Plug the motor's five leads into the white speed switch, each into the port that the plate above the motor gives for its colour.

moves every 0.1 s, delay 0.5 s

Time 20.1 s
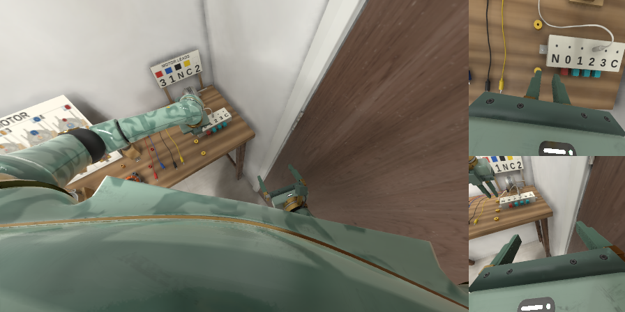C564 R537636302475534591594484532110e549599182 L456647353489597524589499545022e405582297

L481506481483500492500
L482508481483500492500
L483511480484500492500
L485514480485500492500
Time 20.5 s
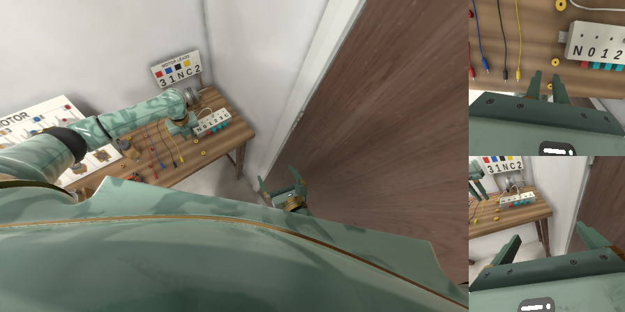C564 R537636302475534591594484532110e549599182 L449648345501600499589499545022e398579295

L490517484488499494500
L495517488492500497500
L498510493496500499500
hold
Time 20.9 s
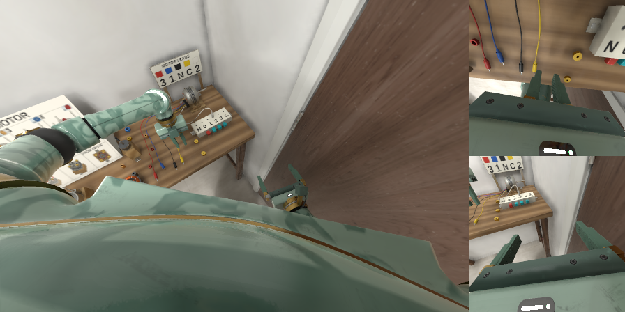C564 R537636302475534591594484532110e549599182 L441652337513596475589499545022e395578293

L500500500
hold
L500502500
L502510497
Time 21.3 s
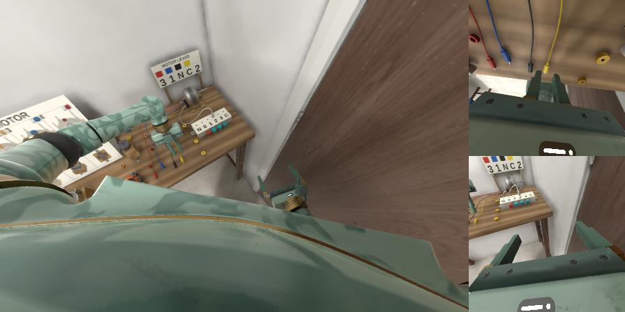C564 R537636302475534591594484532110e549599182 L438658331519591463589500546022e396580292

L504518493
L504518493
L503513495
L502508496
L501505497
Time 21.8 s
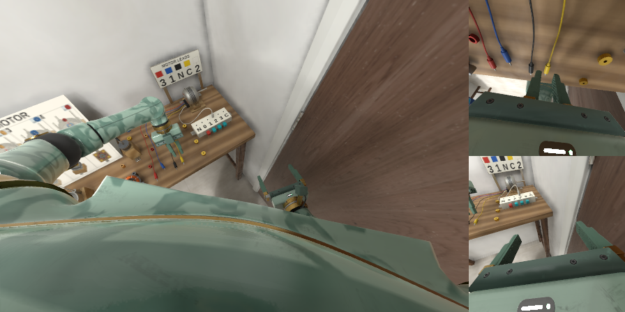C564 R537636302475534591594484531110e549599182 L438659331519591463589500546022e397581292

hold
hold
L500499501500500500478
hold
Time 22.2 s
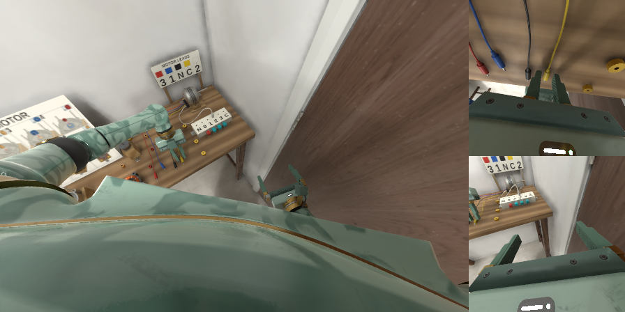C564 R537636302475534591594484532110e549599182 L439666329519591463589500546022e399584291

hold
hold
hold
hold
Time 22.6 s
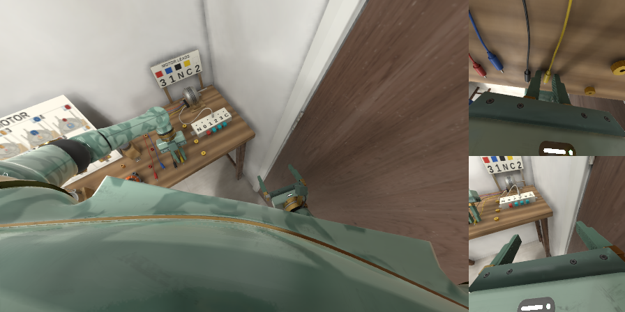C564 R537636302475534591594484531110e549599182 L440667328519591463589500546022e400584291

L499493502
L498485506501500500500
L498479510505500502500
L501476514510501504500
L504473518514502505500
L507472522516502506500
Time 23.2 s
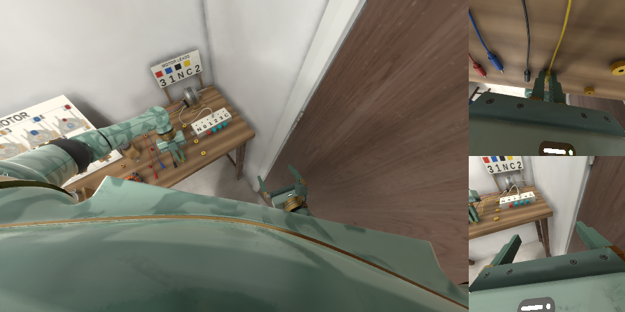C564 R537636302475534591594484532110e549599182 L440666328519591463589500546010e399584291

L510475524517502506500
L512478525517502506500
L514480525517502506500
L516483524517503506500
